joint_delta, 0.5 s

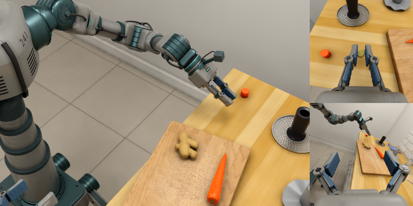R joints 37 38 1 104 -55 86 -69, 449 -204 224, -1 100 -7, 91 4 41, 96. L joints 25 49 -7 120 -152 75 33, 575 390 81, 83 11 -54, 12 -99 -1, 16. Torso joints 320. Base. Camera 899 -401 952, -41 54 -73, 80 61 0

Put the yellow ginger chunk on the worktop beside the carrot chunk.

R500500500499500500500500 L410507542435472397496484 B500500500
